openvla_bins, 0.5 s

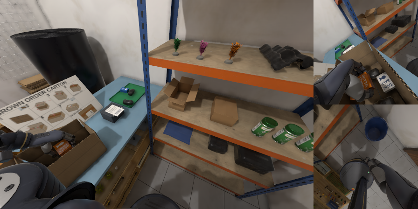R 376 539 287, -83 14 53, 47 70 54, 30, tips 56 104 74, 27 144 97, 4 153 102, -18 145 97, -40 122 85. L -426 212 493, 14 79 59, -59 55 -59, 44, tips 15 -15 124, 20 -74 125, 4 -74 125, -12 -73 122, -28 -72 110. Base. Head 17 43. Camera 1400, 0 -73 -68

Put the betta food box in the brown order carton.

128 128 128 128 128 128 78 128 128 128 128 128 128 128 128 128 128 128 128 128 128 128 129 176 171 128 128 128 78 128 128 128 128 128 128 128 128 128 128 128 128 128 128 128 128 128 128 128 128
